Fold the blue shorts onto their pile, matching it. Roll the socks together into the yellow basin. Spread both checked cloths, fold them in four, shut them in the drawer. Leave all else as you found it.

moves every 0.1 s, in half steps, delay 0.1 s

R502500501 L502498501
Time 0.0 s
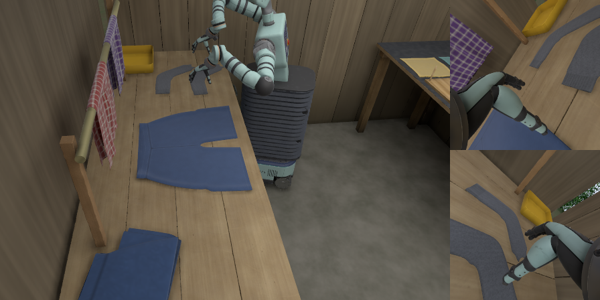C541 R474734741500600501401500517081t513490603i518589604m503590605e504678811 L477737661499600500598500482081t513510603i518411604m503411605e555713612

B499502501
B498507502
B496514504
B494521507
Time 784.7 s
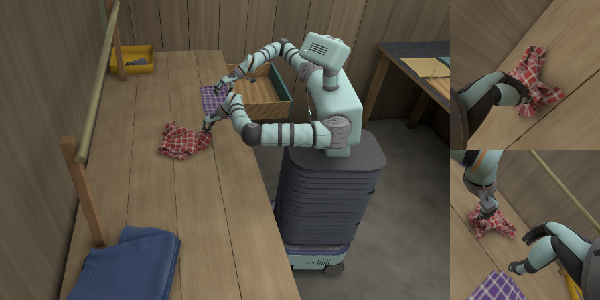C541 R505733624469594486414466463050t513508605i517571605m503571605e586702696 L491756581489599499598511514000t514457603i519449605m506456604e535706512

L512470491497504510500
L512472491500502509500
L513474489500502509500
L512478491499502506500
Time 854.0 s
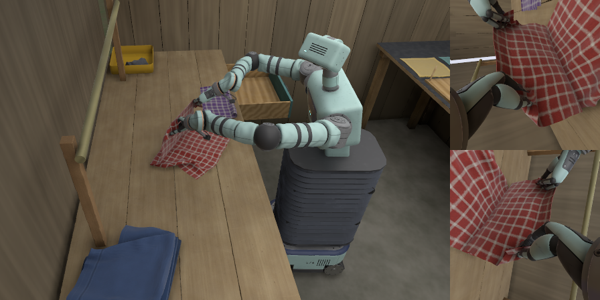C541 R475727596446568550427493432000t510535605i518538604m503542607e543704659 L452728542427568489521507402000t510462604i518460605m503459606e542681480

R467472523502506517500 L463478521509488516500
R463476525502506517500 L461484522508488514500
R458480527500506516500 L456490521508486514500
R455484528498506515500 L452492524508482514500
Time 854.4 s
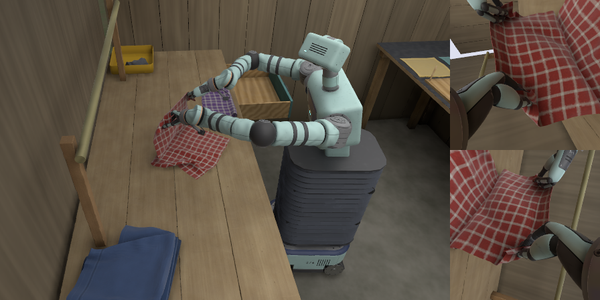C541 R466722601441560554426485435000t510535605i518538604m503542607e543704659 L443724547422561486527514405000t510462604i518460605m503459606e539686487

R456486526498506515500 L453496522509482512500
R469492519499506511500 L467504514509486509500
R487500511500504509500 L485514503505490507500
R498506504 L494522494
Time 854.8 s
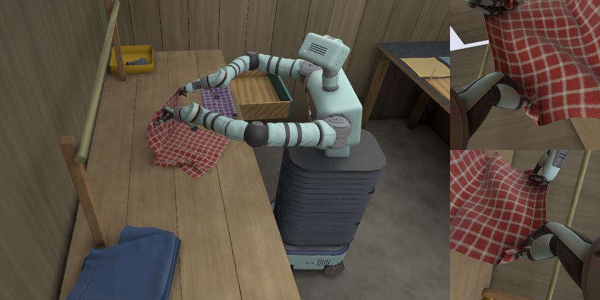C541 R458720606438556556425479437000t510535605i518539604m503542607e542705658 L435725552419556481536521409000t510462604i518460605m503459606e536695495

R502510501e500500500 L499526493
R507512499498502499500 L505522491501500498500
R515512497498500495500 L511514488500504496500
R524518493498498492500 L520514484497510494500
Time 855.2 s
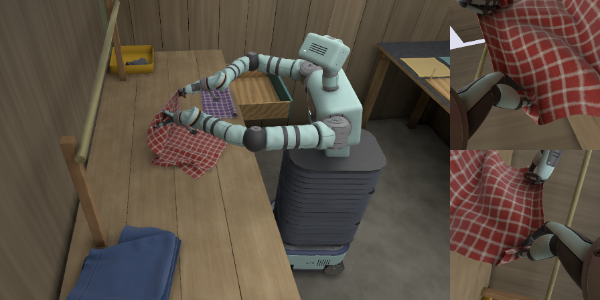C541 R458722605438555556425479438000t510535605i518539604m503542607e542705658 L435730551419555481536520409000t511462604i518460605m503459606e536698493

R529522489499498490500 L526516482496512491500
R530524487500500488500 L527518481497514489500
R531524485500498488500 L528520479495514488500
R533526486498498487500 L529520480495514488500
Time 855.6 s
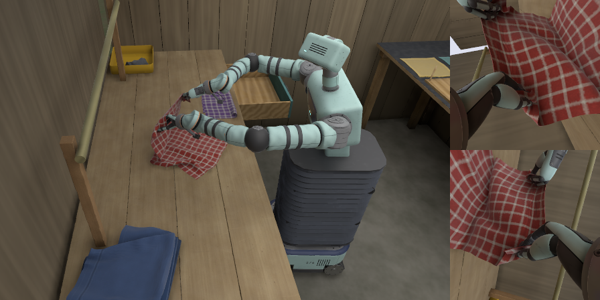C541 R464728602442560555424485436000t510535605i518538604m503542607e543707658 L440734549421560486528515405000t510462604i518460605m503459606e537692489

R533526486498498487500 L532522483495514488500e506428517
R533524486498498487500 L530520482494512490500e505410544
R533524486498498487500 L529518480494510490500e509422550
R532526483498498487500 L530516478494508490500e507448538
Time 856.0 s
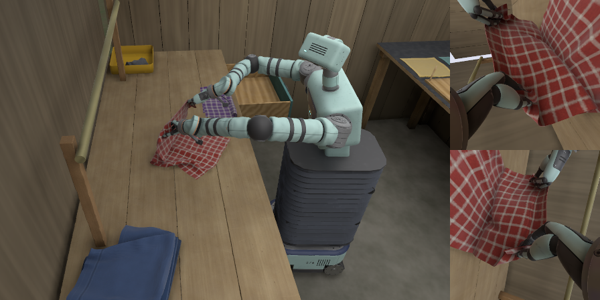C541 R471733599446566553425491435000t510535605i518538604m503542607e543708658 L446739545424565491519508402000t510462604i518460605m503459606e539677495

R532528483499498486500 L530524478493508487500e506470522
R532522483498498487500 L529518480493510487500e506474517
R534528484498498487500 L531524481493510487500e505484512
R531528485496498486500 L529520480493508487500e503486506
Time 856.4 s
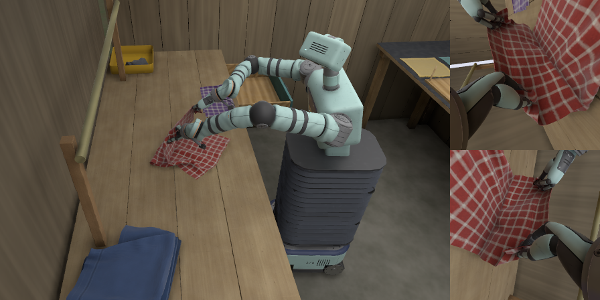C541 R477740595452571552425498433000t510535605i518538604m503542607e543711657 L452744541429571493512502401000t510462604i518460605m503459606e540672498

R531524485496498486500 L527518481493508487500e504492500
R534522484498498487500 L529518480495510488500
R534522484498498487500 L529520480494510490500
R534526484498498487500 L529522481492508489500e503496499
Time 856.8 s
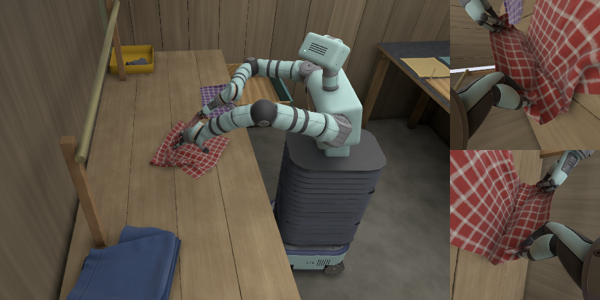C541 R484745592458576550427504432000t510535605i518538604m503542607e543712656 L458748537435576494505496400000t510462604i518460605m503459606e541670497

R532524483498498487500 L529520481493508487500e503498495
R534522484499500486500e497502496 L529518481492506489500e502496496
R536522485498500487500 L530516482492504489500e503496495
R536522484498500487500 L530516482494504490500e502498492
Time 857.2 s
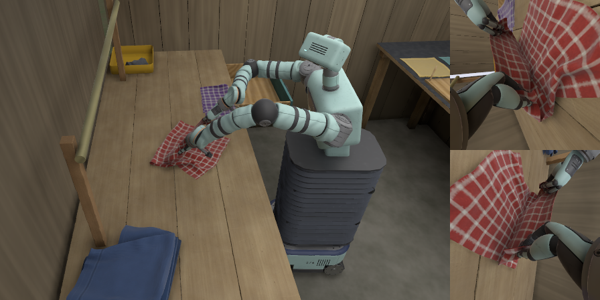C541 R491751588465580548428510431000t510535605i518538604m503542607e542714655 L464753534441580492499489401000t510462604i518461604m503459607e542669495

R535522483498502487500 L530516482494504490500e501498494
R535520483498502487500 L530516482491504491500e501498494
R536522484498500487500 L530516482491504491500e503498490
R536520484498500487500 L530514482494504490500e503498490
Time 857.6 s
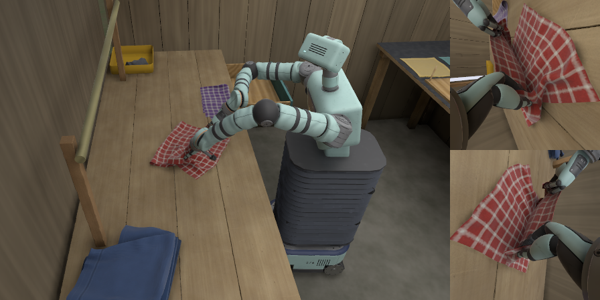C541 R498756585472584547429515432000t510535605i518538604m503542607e541715652 L470757530446583489495484401000t510462604i518461604m503459607e543668493

R536520485500500488500 L530516482494504490500e502500492
R529516489499500490500 L527512485493502492500e499502493
R523512492498500492500 L519508490495502493500
R514506496 L510502494
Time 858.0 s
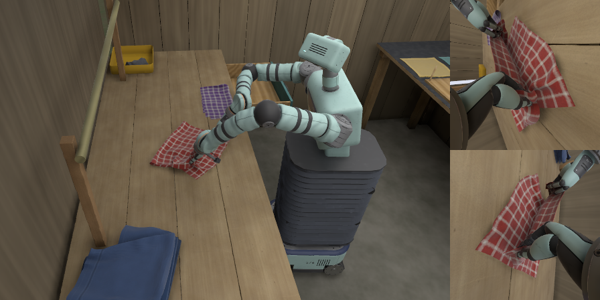C541 R504760582479586546430520431000t510535605i518538604m503542607e541717651 L476760527451586486491479403000t510462604i518461604m503459607e543668491

hold
R504500500
hold
L503498499
R504500500504498500500 L506500497498498504500
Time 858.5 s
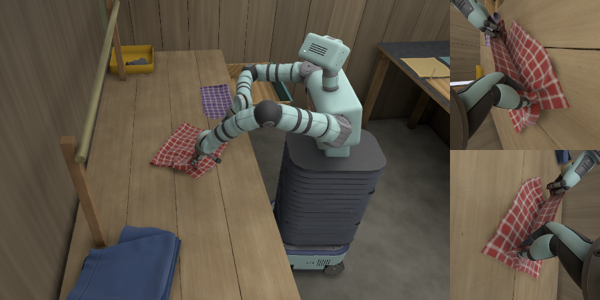C541 R505760581480586546430520431000t510535605i518538604m503542607e541717651 L476760527451586486490479403000t510462604i518461604m503459607e543667492

R506502501508496502500 L513502493498498508500
R507504499511494504500 L518504492496496511500
R508506498516492504500 L522506489494496515500
R511508497518490505500 L525506488493496517500
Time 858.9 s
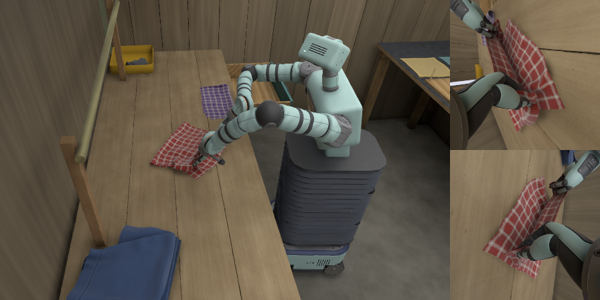C541 R506761581475582552433525430000t510535605i518538604m503542607e540717648 L480762525445581482494475403000t510462604i518460605m503459607e545666487

R511508497517490507500 L525508488492496514500
R511510497517490507500 L525510488492496514500
R511510497517492507500 L525508488491496516500
R511510497515492506500 L525510488492496514500
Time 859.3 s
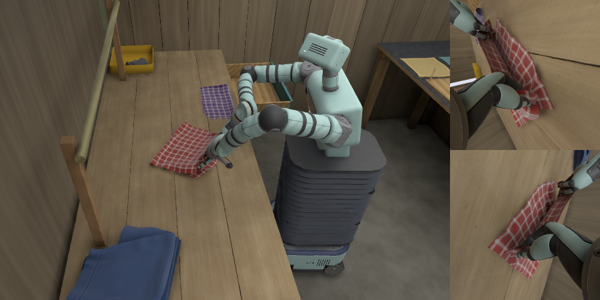C541 R507763581467573560437530429000t510536605i518538604m503543607e539717644 L484763523436573476500469405000t510462604i518460605m503459607e547667481

R514510496513490505500 L525510488493498512500
R514510496513490505500 L522510489492500514500
R514510496513490505500 L522510489492500514500
R512508495511492504500 L518508492494500511500
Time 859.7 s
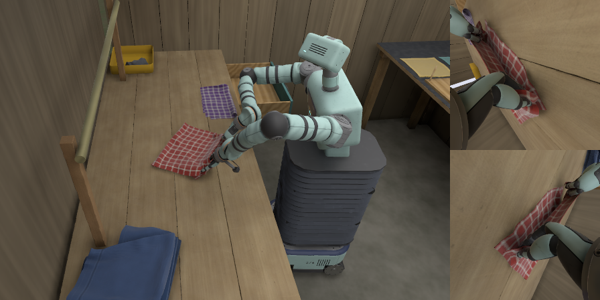C541 R510765580460565564441535427000t510536605i518538604m503543607e538718641 L489765520429565472504464407000t510462604i518460605m503459607e548670476

R508506498508494502500 L513506493496500507500
R505504498504498502500 Le501510489
hold
hold
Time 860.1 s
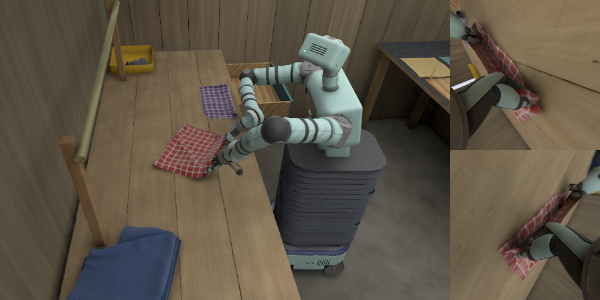C541 R511766579457562566442537427000t510536605i518538604m503543607e538718640 L490766519427562471505462407000t510462604i518460605m503459607e548672474

hold
hold
hold
R501500503
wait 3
R504500500t508534480i497482489m502485491 L505500498t508469481i497520488m502513491
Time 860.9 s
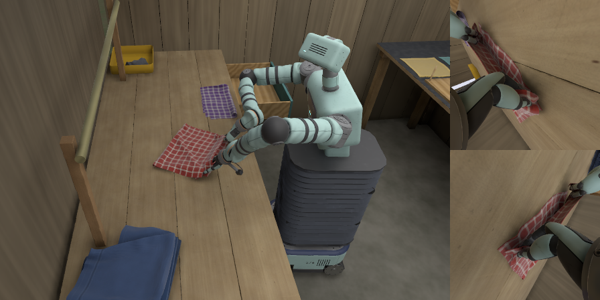C541 R510766579457562566442537428000t510536605i518538604m503543607e538719640 L490766519427562471505463407000t510462604i518460605m503459607e548672474

R505500498t505515492i499497497m501499496 Lt505488493i499505496m500498498e502506492
R505500498t503491499i500516502m501513498 L505500498t503511500i500486501m500487499
R505500498t503482500i500519502m501517498 L505500498t503521502i500481501m501485500e502512488
R507498499t505478501i500522501m500516499 L505500498t503524501i499480500m501484499
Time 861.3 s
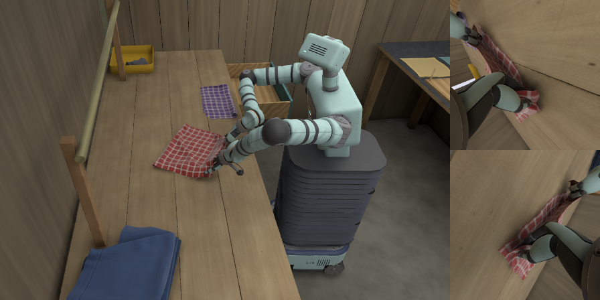C541 R511766579457562566442537428009t511530604i518550605m504553605e538719640 L491766519427562471505462407008t512469604i518449605m503448606e549673472

R507498499t502486501i500513500m500509500 L505498498t501515500i499488499m501491499
R505500498t500495500i500505499m500503500 L507500499t500505500i500496500
R505500498 L507500499
R505500498t500501500i500499500m500499500 L505500498t500499500e503508486
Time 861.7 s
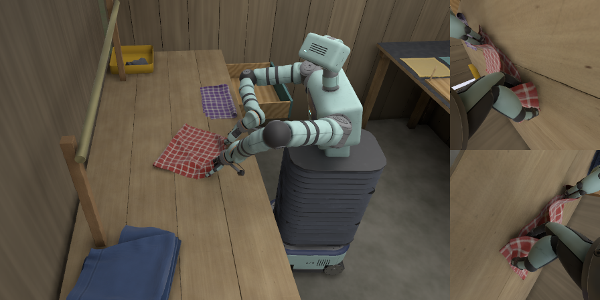C541 R512766579457562566442537428032t513517604i518561605m504561605e538719639 L492766519427562471505463407032t513483605i518438605m504439605e549673470

R505500498t500501500 L505498498t500499500i500501500e505510487
R507500499 L505498498
L505500498
L505500498
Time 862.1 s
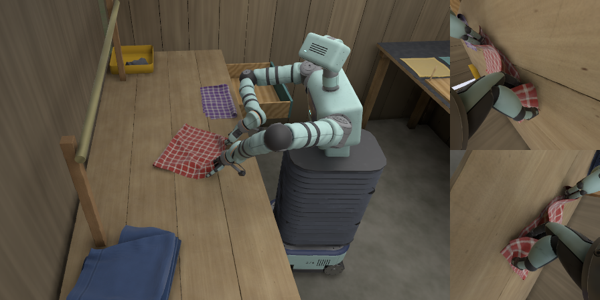C541 R513766578457562566442537428030t513518604i518561605m504561605e538719639 L493766518427562471505463407031t513482605i518439605m504439605e550675468

R503498499
L502500501
hold
R502500501
hold
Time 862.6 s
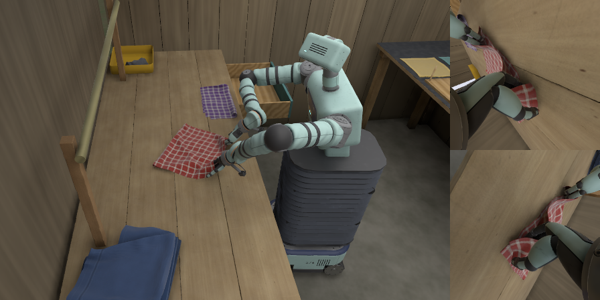C541 R513766578457562566442537428030t513518604i518561605m504561605e538719639 L493766518427562471505463407031t513482605i518439605m504439605e550675468

R505500498 L505498498
R513500498 L514498496
R522498494 L522500494
R528498490 L528500490
R532498488 L530496487e519508474
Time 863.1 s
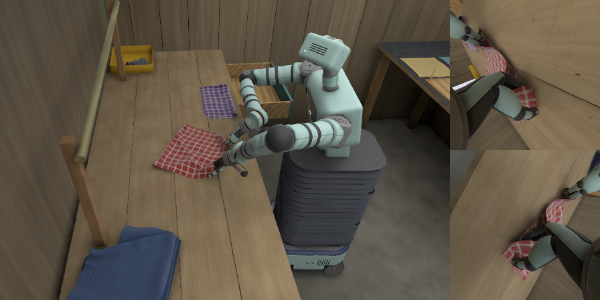C541 R516766577457562566442537427030t513518604i518561605m504561605e538719637 L496766517427562471505463407031t513482605i518439605m504439605e552675465

R532496488 L531496490e516510470
R529496489 L531496490
R528496490 L529496489
R528492490e497498489 L528492490e520504477
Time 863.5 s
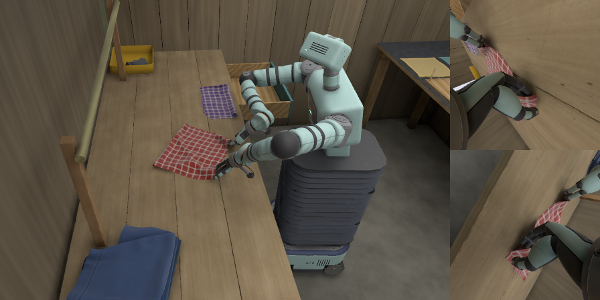C541 R523765575457562566442537428030t513518604i518561605m504561605e538718633 L503765514427562471505463407031t513482605i518439605m504439605e557676459

R527486492e492490482 L525486491e522502476
R525482491 L525482491e523500479
R523478492 L524478493e526498478
R520476493 L520476493e524496481
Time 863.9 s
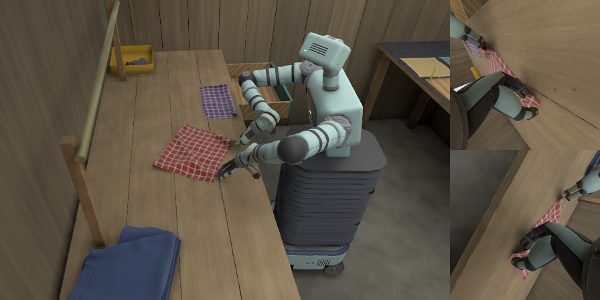C541 R528762573457562566442537427030t513518604i518561605m504561605e536714629 L508762512427562471505463407031t513482605i518439605m504439605e562676454

R516482495 L516482495e517494489
R511488497 L510486499e509490496
R504496500 L504496500e503500499
hold
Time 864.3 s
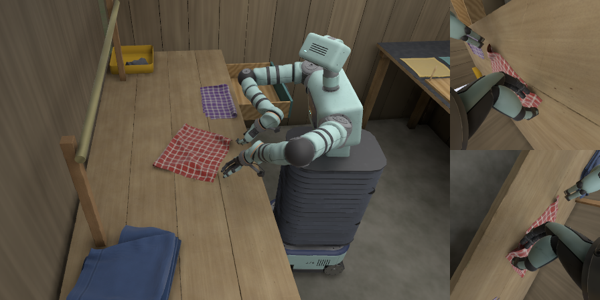C541 R531758571457562566442537427030t513518604i518561605m504561605e535711627 L510758511427562471506463407031t513482605i518439605m504439605e565674452

hold
hold
hold
R500492504496502500500t500497500i500503500m500504500 L501492503502494496500t500503500i500497500m500497500
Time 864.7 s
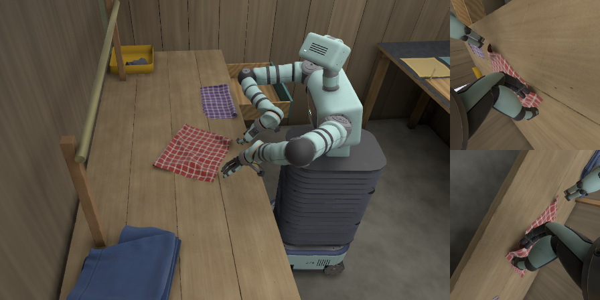C541 R531758571458562566442537428030t513518604i518561605m504561605e535711627 L511759511427562471506463407031t513482605i518439605m504439605e565675452

R496484507492504498500t500491500i500509500m500509500 L502484505507488495500t500509500i500492500m500492500
R491476511488506498500t500490500i500510500m500510500 L500474512512482491500t500510500i500490500m500490500
R488470514483508498500t500492500 L498470515516476488500
R486470517481508497500 L498468517517474489500
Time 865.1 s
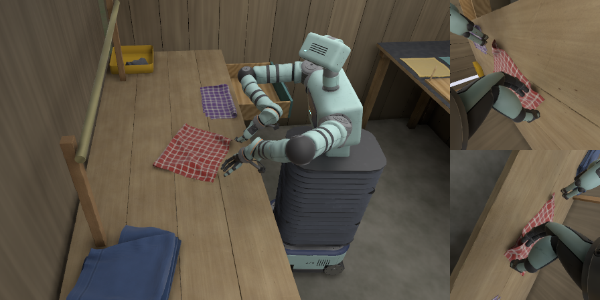C541 R529755573461567563440533427047t513510604i518570605m504569605e535709633 L510755513434568468514469406047t513490605i518431605m504430605e565671453

R483472518481508497500 L498470520517474489500
R482472520483508498500 L497472521517474486500
R479476521483508498500e509508542 L497474521517474486500
R479480521481510497500e513516543 L496478523517474489500
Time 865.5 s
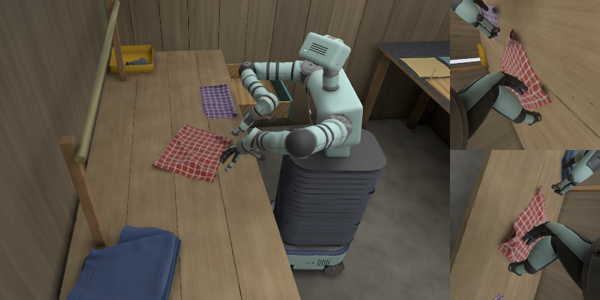C541 R525749577466577555436524427051t513507604i518571605m504571605e537709643 L510749517448578465530479407051t513492605i518429605m504428605e565667456

R478482522483510498500 L495482525517474489500
R476484523483508498500 L495484525516474491500
R475490525484508496500 L494488527516474493500
R471490527485508498500 L491490529516472495500
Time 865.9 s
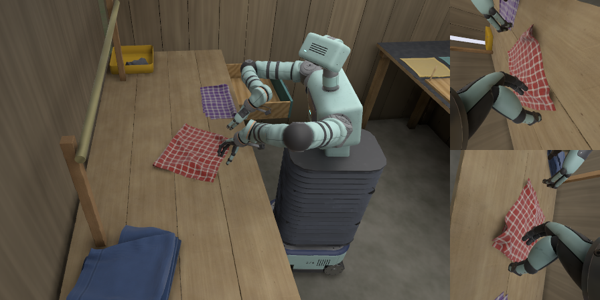C541 R520745581472584546432516429052t513507604i518571605m504571605e541712652 L509746522462586467547487413051t513493605i518429605m504428605e562665460

R468490528485508498500 L492492532517470498500
R466492529485508498500 L490492535514470499500
R464492533485508498500 L488492539514472499500
R463492534486506497500 L487492541517472498500e474496538
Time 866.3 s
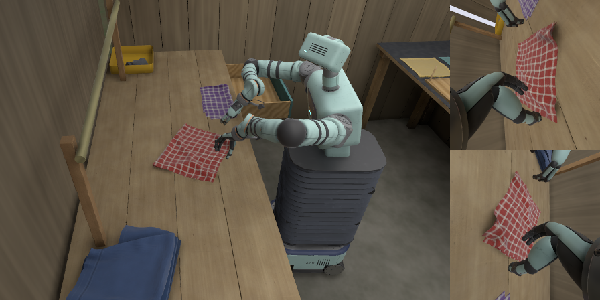C541 R512744587477590537428510432052t513507604i518571605m504571605e545714661 L507744529471591470565495424051t513493605i518429605m504428605e556665466

R460494535486506497500 L484492541517472498500
R458494534485508498500 L484494541515470497500
R458494534485508498500 L483494543515470497500
R457496536485508498500 L484494546514472499500
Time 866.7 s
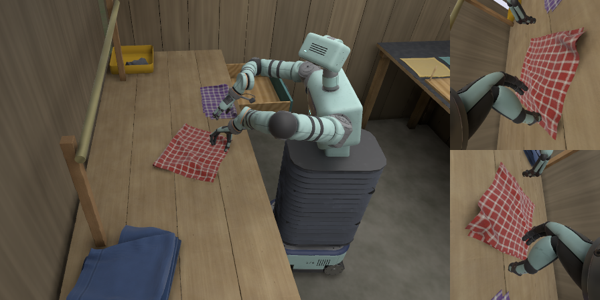C541 R503742595481594528424504435052t513507604i518571605m504571605e550716668 L503743539480595476581502441051t513493605i518429605m504428605e551664475

R456496535485508498500 L484496546514472499500
R456496535483508498500 L483498548517470498500
R457498536485508498500 L483498548517470498500
R458500534487506499500 L485498549513470501500
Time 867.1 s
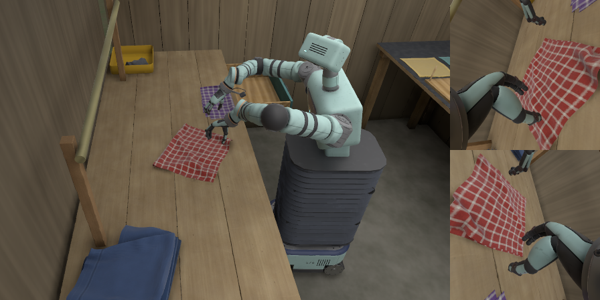C541 R493742602484597518421498439052t513507604i518571605m504571605e554718672 L499742549487598483592506461051t513493605i518429605m504428605e546665486

R458500531487506499500 L486498550510470503500
R457500533488506500500 L486500550509470505500
R457500533489506499500e502514496 L485502551509468505500
R455502532489506499500 L484504553509468505500
